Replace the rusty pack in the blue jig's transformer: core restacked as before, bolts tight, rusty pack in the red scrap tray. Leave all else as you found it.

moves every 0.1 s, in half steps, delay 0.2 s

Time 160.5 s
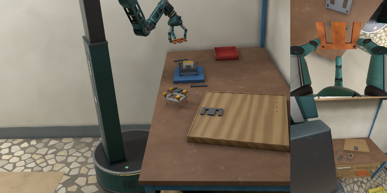C525 R534654815500600500401500517078t500439652i553531652m483510646e478621770

hold
Ri464480493
hold
Rt500527497i465481493m499501500
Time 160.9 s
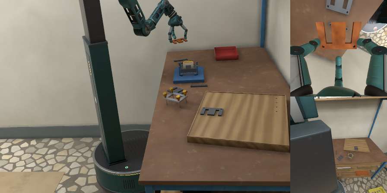C525 R534654815500600500401500517079t500439652i553531652m482511647e479621770

Ri465481493
Rt500526498i465481494
R510494497502504499500t500527497i464481493
R530488496507512496500t500529497i462480492m502499499
R550482493513522496500i461479492m503498499
R564478490517528494500t500530497i461479492
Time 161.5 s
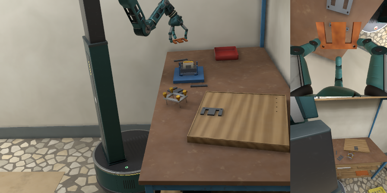C525 R537654815501600503402500521079t500439652i553531652m481511647e480621770

R571476489519530493500i461479492
R572476491519530493500t500528497i462480492m499500500
R572476491519532493500t500527497i464481493m497502501
R571474489519532493500t500526498i465481494
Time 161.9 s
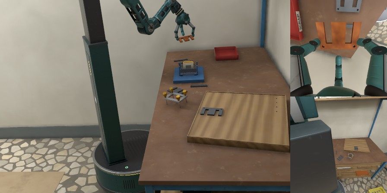C525 R552649813507598516409500541077t500439652i553531652m483510646e487618770

R571474489519530493500i465482494m497502501
R571476489518530491500t500527497i463481493m499500500
R572476491518532491500t500529497i461479492m503498499
R572476491519532493500t500530496i461479491
